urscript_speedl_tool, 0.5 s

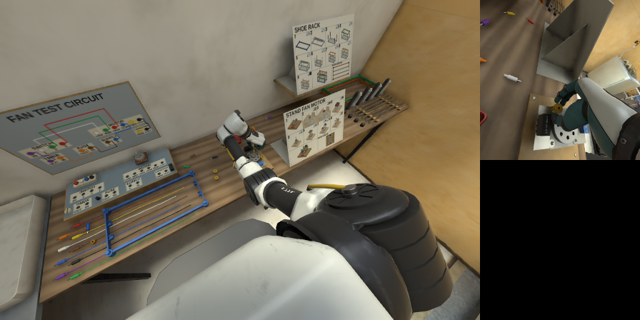R 81 660 544, 0 100 0, 99 0 12, 22, tips 15 28 124, 23 65 125, 6 65 124, -10 42 58, -22 41 53. Base. Head -29 55. Camera 1553, 0 82 57, 100 0 0

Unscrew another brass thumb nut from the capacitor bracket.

speedl(in_tool([0.000, 0.001, 0.000, 0.00, 0.00, -0.10]), a=5)
rq_move(208)
set_thumb([0.000, 0.002, 0.000])
set_index([0.000, -0.003, 0.001])
set_middle([0.000, -0.002, 0.001])
set_ring([0.000, -0.003, 0.013])
set_little([0.002, -0.005, 0.009])
set_base([0.000, 0.000, 0.000])
set_head([0.00, 0.00])
